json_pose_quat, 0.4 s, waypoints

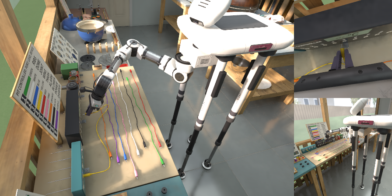R 834 51 81, 50 1 -87, 1 -100 -1, 11. Base. Camera 766 849 882, -25 -70 -67, -96 29 5
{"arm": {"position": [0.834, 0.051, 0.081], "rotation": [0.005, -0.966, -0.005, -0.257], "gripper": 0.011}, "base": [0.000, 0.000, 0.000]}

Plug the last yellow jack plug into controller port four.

{"arm": {"position": [0.845, 0.077, 0.056], "gripper": 0.000}, "base": [-0.001, 0.000, 0.000]}
